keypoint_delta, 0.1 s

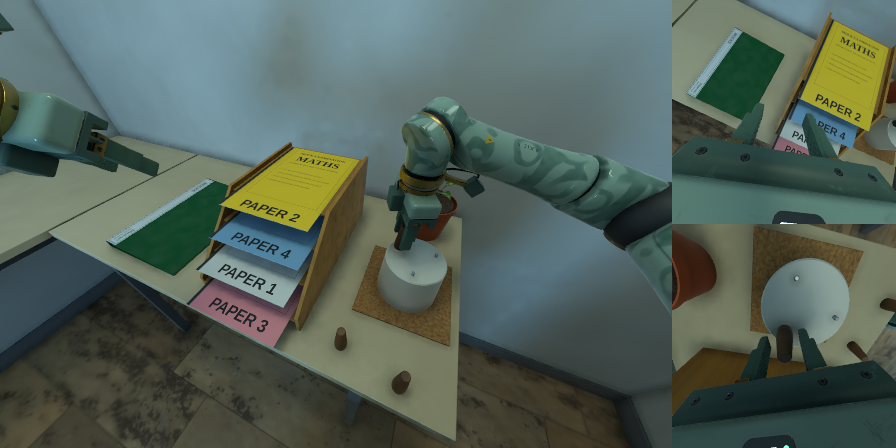R 138 331 323, -1 100 1, 2 1 -100, 40. L -296 153 290, 9 76 64, 99 2 -15, 55. Base. Head -9 43. Camera 468, 0 68 74, 100 0 0

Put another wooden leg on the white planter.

R500497500 L503502499500501499500501500 B500500500
